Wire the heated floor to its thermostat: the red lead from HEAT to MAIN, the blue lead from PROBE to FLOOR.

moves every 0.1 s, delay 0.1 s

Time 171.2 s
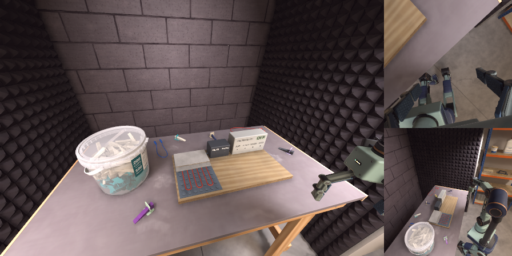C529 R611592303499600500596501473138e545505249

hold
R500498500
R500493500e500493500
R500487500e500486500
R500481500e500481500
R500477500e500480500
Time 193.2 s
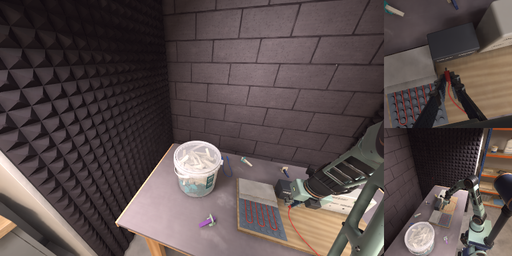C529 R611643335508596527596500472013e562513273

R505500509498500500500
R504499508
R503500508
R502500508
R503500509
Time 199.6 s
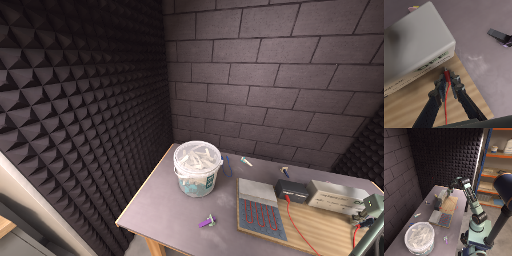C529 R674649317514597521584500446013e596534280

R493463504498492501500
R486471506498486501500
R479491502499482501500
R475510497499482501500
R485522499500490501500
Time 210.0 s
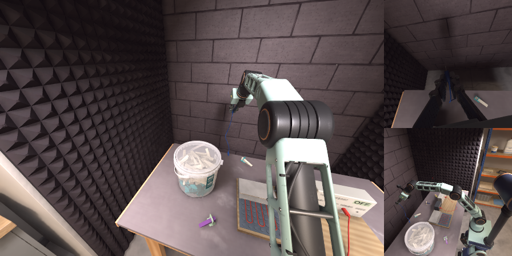C529 R564567435505573568600501492011e545527303

R519452481503503499500
R521465477502503499500
R524482471499503500500
R528494464497503500500
R531500457494503500500
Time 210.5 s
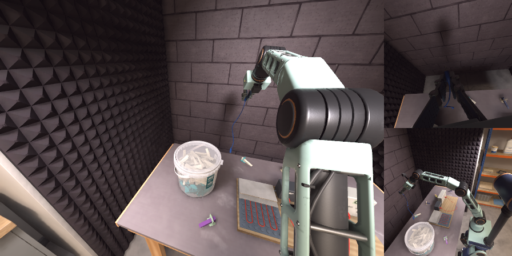C529 R576548422510571570599500486011e547519293

R531500451492503501500
R533500448491503502500
R533501447490503502500
R533501446489502502500
R534501445489502502500
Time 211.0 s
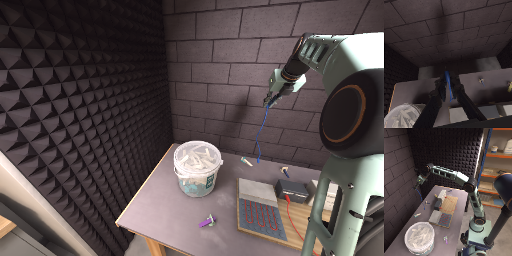C529 R593548395512580559598500481011e549512277

R534501446490503502500
R533501446490503502500
R533500445489503502500
R532500447490502502500
R532501449490502502500
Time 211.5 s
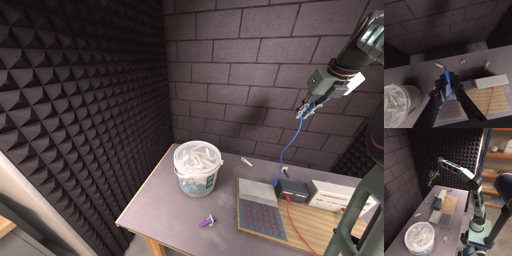C529 R611548365511589543597500477011e552509268

R531501451490503502500
R528501456491503502500
R524501462493502502500
R520501468494501502500
R517502472494501501500
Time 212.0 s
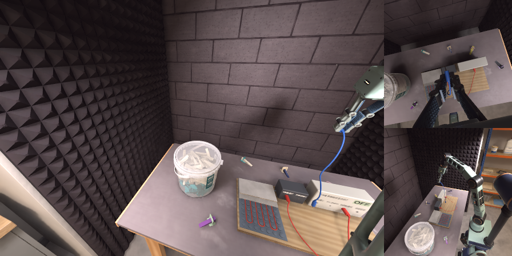C529 R626549341508595530596500473011e556509266

R514513476495501501500
R511526479497501501500
R508540477498501500500
R504548474498501500500
R500552473
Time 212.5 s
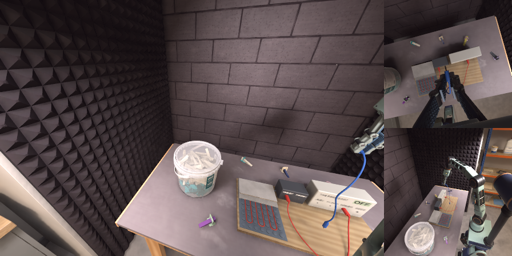C529 R632562327507597524596500472011e557509263

R499554472
R499554473
R499554475
R497555480
R494558485
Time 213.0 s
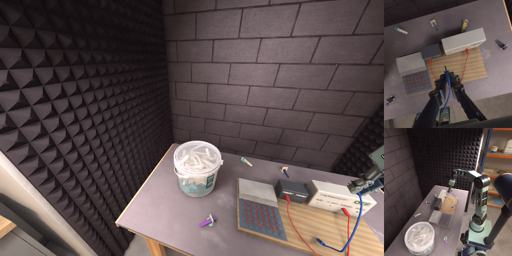C529 R632593313507597523596500471011e552507256

R492557495
R489558505500499500500
R486553519
R484547529
R486543535
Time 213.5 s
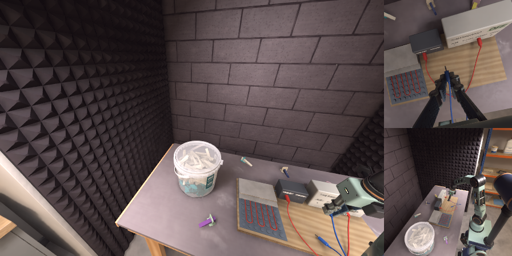C529 R626624316506597523596500472011e557508261

R489540535
R495533527
R500526517e510511522
R501514508
hold
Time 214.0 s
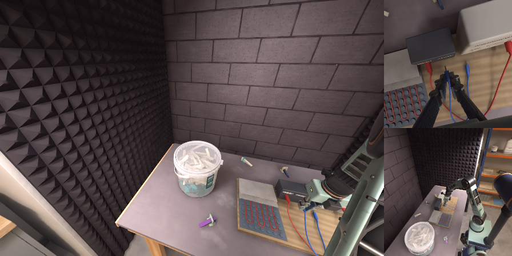C529 R622642329507597523596500472011e565515277

R500499500
hold
hold
R505502503
R510503506499500500500
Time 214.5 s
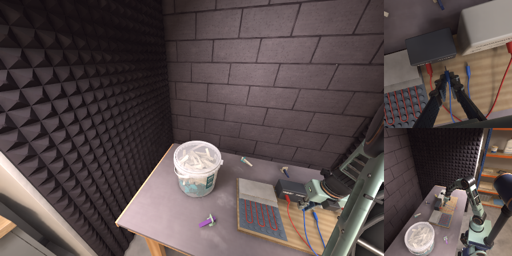C529 R623643330507597523596500472011e565515277

R509503508
R505501509
R502500509
R502500508
R503500508
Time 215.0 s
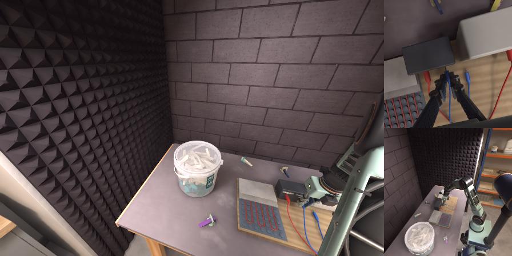C529 R626644334507597522596500472011e568518281

R503500509
R504500510
R504500512
R504500511
R503500507
